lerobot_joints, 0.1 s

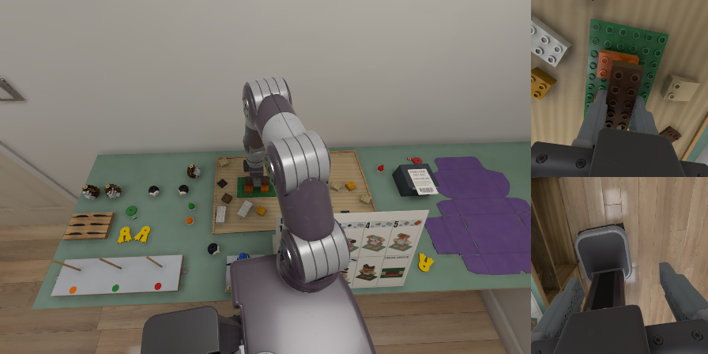R joints -5 -5 39 121 0 24 5, 305 -166 239, 0 0 -100, 0 -100 0, 94. L joints 99 46 31 85 1 17 73, 0 579 66, 0 1 -100, 12 99 1, 31. Torso joints 804. Base. Head 81 57. Camera -50 71 867, 9 54 -84, 99 -16 0
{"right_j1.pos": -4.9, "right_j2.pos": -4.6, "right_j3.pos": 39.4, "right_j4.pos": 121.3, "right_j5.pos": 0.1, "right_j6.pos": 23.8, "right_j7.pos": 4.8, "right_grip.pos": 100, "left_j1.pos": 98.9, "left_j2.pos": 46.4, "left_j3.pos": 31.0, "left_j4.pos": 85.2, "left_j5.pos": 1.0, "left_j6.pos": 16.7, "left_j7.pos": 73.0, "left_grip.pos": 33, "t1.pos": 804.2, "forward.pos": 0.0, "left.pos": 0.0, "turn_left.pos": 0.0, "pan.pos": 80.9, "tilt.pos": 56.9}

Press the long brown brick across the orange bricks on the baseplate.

{"right_j1.pos": -4.9, "right_j2.pos": -4.5, "right_j3.pos": 39.4, "right_j4.pos": 121.3, "right_j5.pos": 0.1, "right_j6.pos": 23.8, "right_j7.pos": 4.9, "right_grip.pos": 100, "left_j1.pos": 99.1, "left_j2.pos": 46.8, "left_j3.pos": 31.0, "left_j4.pos": 85.0, "left_j5.pos": 0.3, "left_j6.pos": 16.5, "left_j7.pos": 73.5, "left_grip.pos": 22, "t1.pos": 804.2, "forward.pos": -0.1, "left.pos": -0.1, "turn_left.pos": 0.0, "pan.pos": 80.7, "tilt.pos": 56.8}
